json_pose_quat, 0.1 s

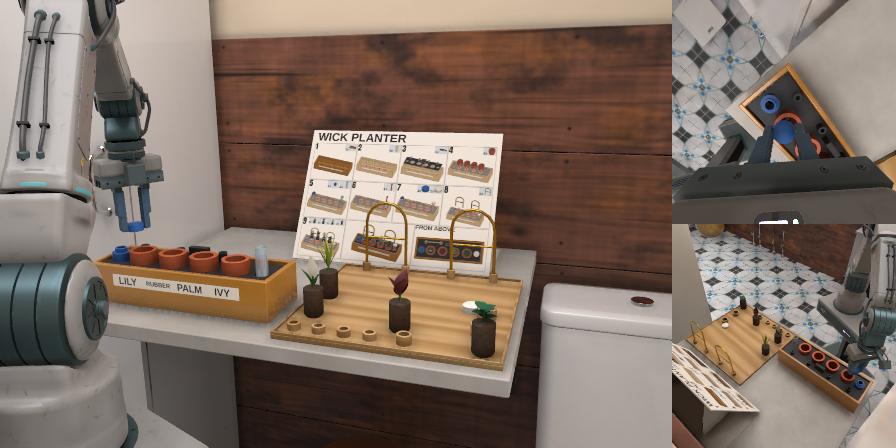R 402 389 141, 1 -1 -100, 98 -21 1, 30. Camera -190 -641 427, 72 65 -25, 67 -75 -2
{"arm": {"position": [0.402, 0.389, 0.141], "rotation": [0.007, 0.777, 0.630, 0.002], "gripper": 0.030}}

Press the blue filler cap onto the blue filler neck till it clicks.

{"arm": {"position": [0.388, 0.419, 0.126], "rotation": [0.004, 0.757, 0.653, 0.005], "gripper": 0.020}}
